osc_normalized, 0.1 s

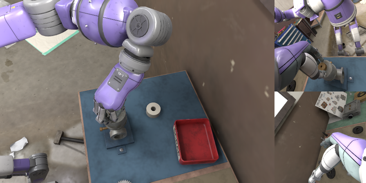R 467 -353 270, 88 37 -29, 26 -90 -36, 96, tips 15 -12 123, 21 106 124, 4 106 125, -13 107 122. L 490 -15 130, -1 -1 -100, 84 54 -2, 28, tips 15 -25 125, 24 -69 126, 6 -68 126, -10 -40 66. Camera 471 -280 611, 16 52 -84, 96 -28 1

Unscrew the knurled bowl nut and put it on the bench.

[0.000, 0.000, 0.000, 0.000, 0.000, 0.000, -1.00, 0.000, 0.000, 0.000, 0.000, 0.000, 0.000, 0.000, 0.000, 0.000, 0.000, 0.000, 0.000, 0.000, 0.000, 0.000, 0.000, -0.005, -0.008, 0.59, 0.001, 0.010, -0.003, 0.000, 0.010, 0.000, 0.000, 0.010, 0.000, 0.000, 0.000, 0.000]
